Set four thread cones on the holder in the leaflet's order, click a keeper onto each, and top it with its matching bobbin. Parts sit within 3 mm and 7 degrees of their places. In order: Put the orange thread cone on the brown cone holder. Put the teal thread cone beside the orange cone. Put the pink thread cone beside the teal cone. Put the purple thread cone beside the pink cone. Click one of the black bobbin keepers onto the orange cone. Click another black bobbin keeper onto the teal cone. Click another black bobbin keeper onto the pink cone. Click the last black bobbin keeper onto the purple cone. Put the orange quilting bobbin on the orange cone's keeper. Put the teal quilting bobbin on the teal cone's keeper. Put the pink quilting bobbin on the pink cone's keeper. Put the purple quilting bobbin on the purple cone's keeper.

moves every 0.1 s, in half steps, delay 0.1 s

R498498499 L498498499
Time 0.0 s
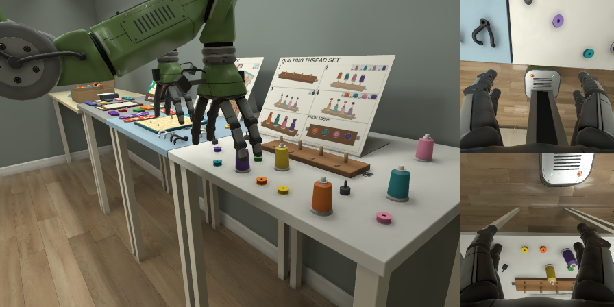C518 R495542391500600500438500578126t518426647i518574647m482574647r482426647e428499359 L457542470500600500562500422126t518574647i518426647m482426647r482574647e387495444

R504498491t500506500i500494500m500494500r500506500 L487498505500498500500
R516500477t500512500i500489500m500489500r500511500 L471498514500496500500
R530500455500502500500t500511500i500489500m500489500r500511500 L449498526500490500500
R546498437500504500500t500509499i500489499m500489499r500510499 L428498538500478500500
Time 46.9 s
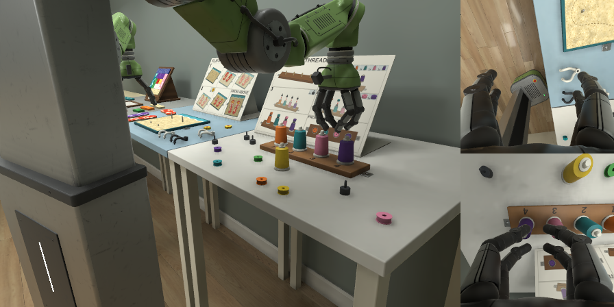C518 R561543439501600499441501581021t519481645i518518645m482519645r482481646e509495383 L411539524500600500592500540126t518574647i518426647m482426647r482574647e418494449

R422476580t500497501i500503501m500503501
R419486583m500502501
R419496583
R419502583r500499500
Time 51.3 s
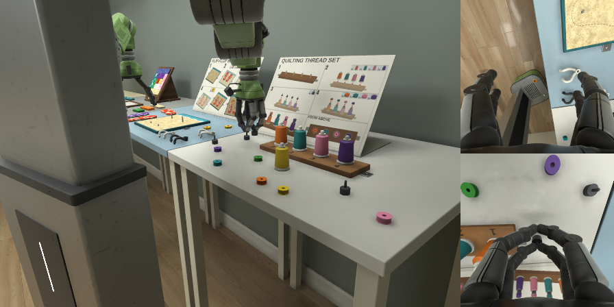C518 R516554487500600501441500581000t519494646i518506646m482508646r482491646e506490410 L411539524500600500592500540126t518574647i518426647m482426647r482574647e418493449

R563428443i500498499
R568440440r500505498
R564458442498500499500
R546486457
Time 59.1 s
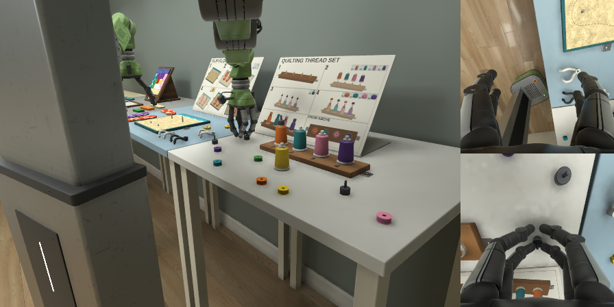C518 R508566505500600500441500581004t519490647i518510647m482512647r482490647e504486429 L411539524500600500592500540126t518574647i518426647m482426647r482574647e418493448

Rm500495500
R502488494t500503498i500495497m500495498r500506497
R506468492t500504497i500494496m500494496r500507496
R515444479t500503498i500495497m500495497r500506497
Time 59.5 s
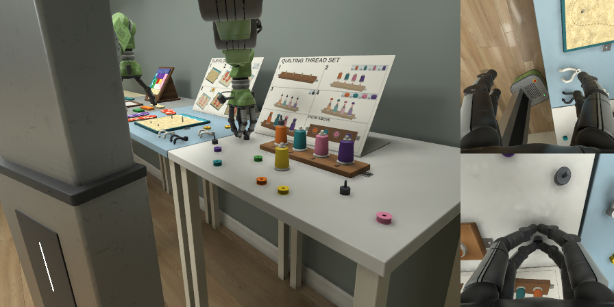C518 R508564504500600500441500581000t519494647i518507647m482510647r482492647e504486428 L411539524500600500592500540126t518574647i518426647m482426647r482574647e418493448

R530426460
R543420440
R553422429
R557428423e516498438
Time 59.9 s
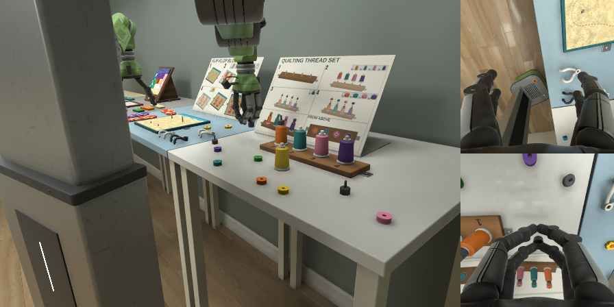C518 R515550496500600501441499581000t519494646i518507646m482510646r482493647e506485417 L411539524500600500592500540126t518574647i518426647m482426647r482574647e418493448

R560434420499498502500
R563440417
R566448414
R568458411e509496444
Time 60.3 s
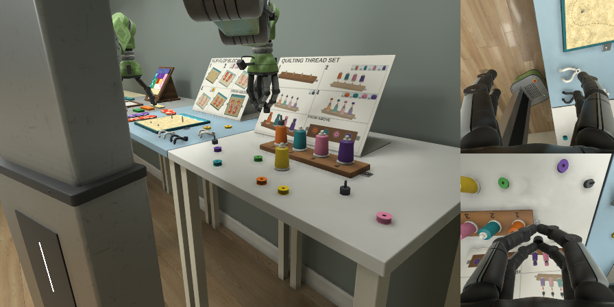C518 R527536480499600502441498580000t519494646i518507646m482510646r482493647e509484403 L411539524500600500592500540126t518574647i518426647m482426647r482574647e418493449

R570472407t500502498i500496498e507508444
R564498413e505520450 Le500500500
R554532428t500502499
R537554450
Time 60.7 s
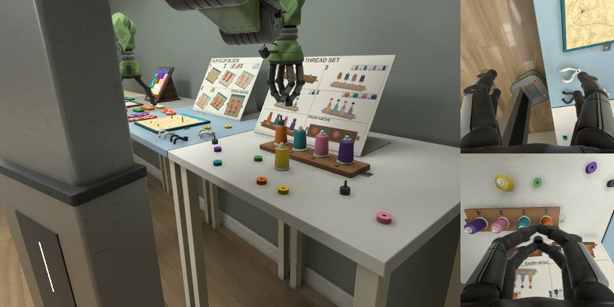C518 R541533462499600501441499580000t519493646i518506646m482510646r482493647e509487392 L411539524500600500592500540126t518574647i518426647m482426647r482574647e418493449

R518556474
R506542492
R501520498
hold
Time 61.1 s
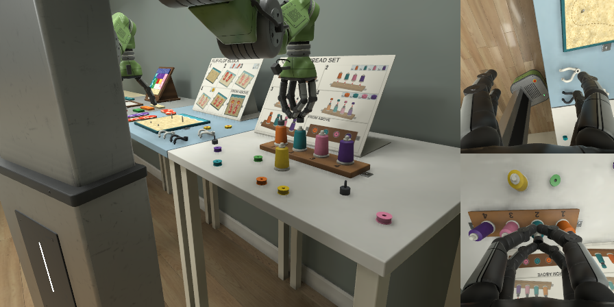C518 R545543457499600500441499580000t519493646i518506646m482510646r482493647e509491390 L411539524500600500592500540126t518574647i518426647m482426647r482574647e418493449

R498500496
hold
hold
hold
